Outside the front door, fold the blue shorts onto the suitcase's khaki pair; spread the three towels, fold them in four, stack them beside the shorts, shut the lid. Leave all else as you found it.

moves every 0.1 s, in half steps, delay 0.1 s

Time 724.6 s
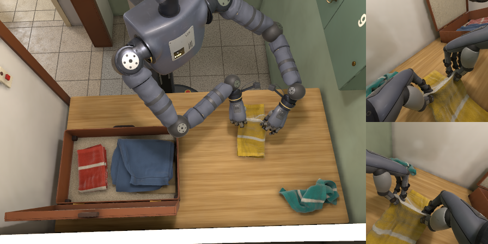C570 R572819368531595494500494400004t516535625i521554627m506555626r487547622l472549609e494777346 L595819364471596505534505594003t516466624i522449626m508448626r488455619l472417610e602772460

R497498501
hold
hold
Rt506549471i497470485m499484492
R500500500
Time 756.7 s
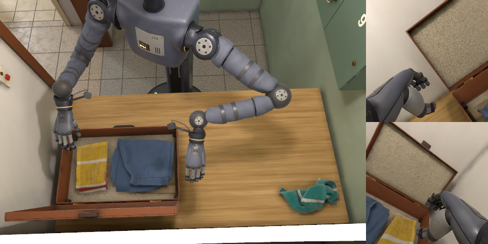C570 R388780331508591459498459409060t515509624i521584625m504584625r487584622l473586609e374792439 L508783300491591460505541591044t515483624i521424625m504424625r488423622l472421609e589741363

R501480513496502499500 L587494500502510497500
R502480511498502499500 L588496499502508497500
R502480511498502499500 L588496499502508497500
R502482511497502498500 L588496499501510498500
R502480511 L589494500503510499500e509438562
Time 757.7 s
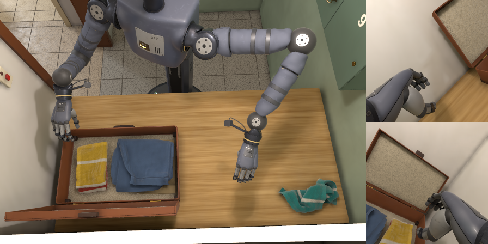C570 R389769338508588453494453412060t515509624i521584625m504584625r487584622l473586609e373792440 L556781300488593465523537590044t515483624i521424625m504424625r488423622l472421609e602704396

R502480511498502499500 L588496499501510498500
R502480511497502498500 L588496499501510498500
R502480511 L589494500502508497500
R501482513498502499500 L587494500502508497500
R500484510498502499500 L575496500502508497500
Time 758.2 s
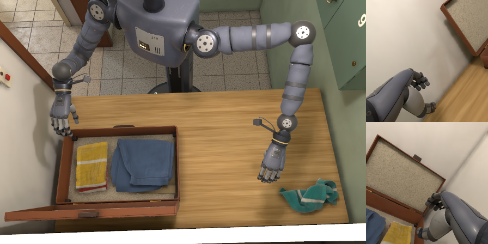C570 R390764341509587451492451413060t515509624i521584625m504584625r487584622l473586609e373791440 L580780300487594467532535588044t515483624i521424625m504424625r488423622l472421609e603705404

R500486507498502499500 L559498499501508498500
R499490504 L537498499
L514498500
L502500501
hold
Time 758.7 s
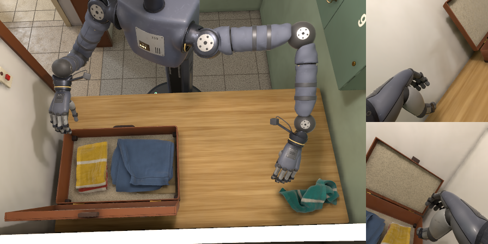C570 R390761342508586450490451414060t515509624i521584625m504584625r487584622l473586609e372791439 L591779300486594469536534587044t515483624i521424625m504424625r488423622l472421609e604707405

hold
hold
hold
L499500497
hold
hold
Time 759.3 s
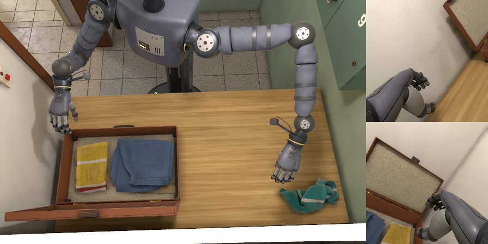C570 R390761342508586450490451413060t515509624i521584625m504584625r487584622l473586609e372791439 L591779299487594468536534587044t515483624i521424625m504424625r488423622l472421609e604707405

hold
R500502500 L500502500
R500512500e503514499 L500512500e501516503
R500526500e503528499 L500526500e501530503
R500538500e502540501 L500536500e502538501
R500546500e504544505 L500546500e500544500
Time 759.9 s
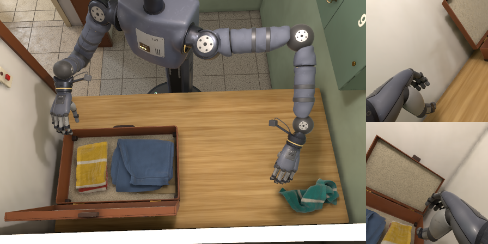C570 R390765342508586450490451413060t515509624i521584625m504584625r487584622l473586609e373794440 L591783299487594468536534587044t515483624i521424625m504424625r488423622l472421609e604710405

R500550500e504546508 L500550500e501546498
R500544500e501542506 L502546501e500542500
R500540500e499540502 L502540501e500540500
R500536500e498540499 L499536502e499538502
R500538500e498540499 L499536502e499538502
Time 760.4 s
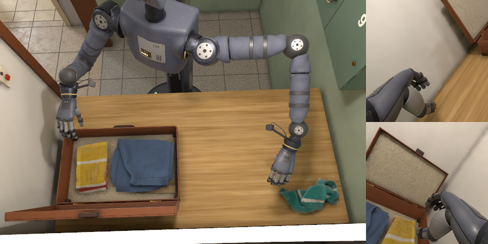C570 R390778342508586450490451414060t515509624i521584625m504584625r487584622l473586609e373805441 L591796299487594468536534587044t515483624i521424625m504424625r488423622l472421609e604722405

R500538500e500540500 L500538500e500540500
R500540500e502540501 L500540500e500540500
R500536500e500538500 L500536500e500538500
R500536500e498538499 L500536500e500536500
R499536502e498540499 L500536500e500538500
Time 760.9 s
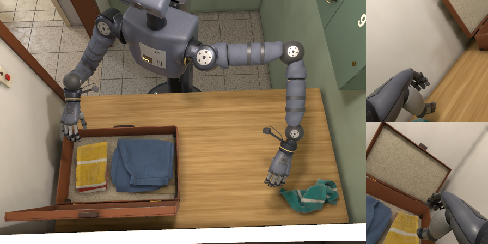C570 R390788342508586450490451414060t515509624i521584625m504584625r487584622l473586609e373816441 L591806299487594468536534587044t515483624i521424625m504424625r488423622l472421609e604733405

R499540502e499542502 L500540500e500540500
R500540500e500542500 L500540500e500540500
R500536500e498540496 L500536500e500538500
R500524500e497532491 L500524500e499528502
Re497516493 Le499512502
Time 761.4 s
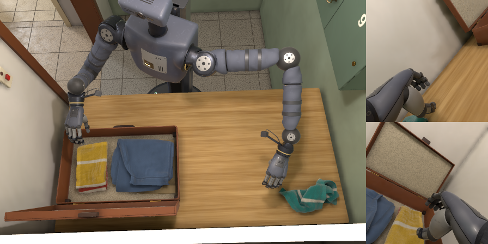C570 R390799342508586450490451413060t515509624i521584625m504584625r487584622l473586609e373826440 L591816299487594468536534587044t515483624i521424625m504424625r488423622l472421609e604743405

hold
hold
hold
hold
L509506494504502498500
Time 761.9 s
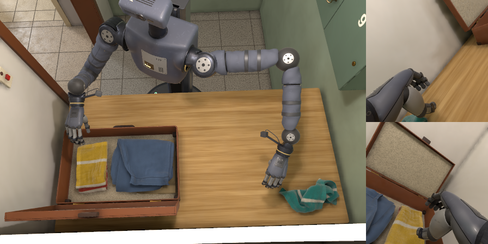C570 R390799342508586450490451414060t515509624i521584625m504584625r487584622l473586609e373828439 L591817299487594468536534587044t515483624i521424625m504424625r488423622l472421609e604745405

L523514487508504496500
L538522480514506493500
L548526475517508492500
L553528471518510491500
L553530471518510491500
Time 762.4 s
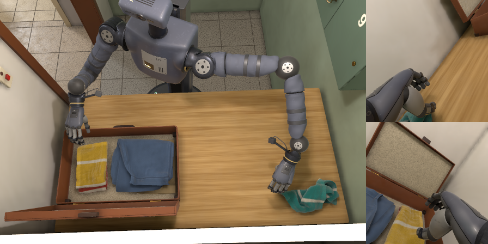C570 R390799342508586450490451413060t515509624i521584625m504584625r487584622l473586609e373828439 L600822295490597480542523588044t515483624i521424625m504424625r488423622l472421609e603745396

L548532475518508491500
L543534476518506491500
L537536477517506490500
L531538480517506490500
L523538484513504492500
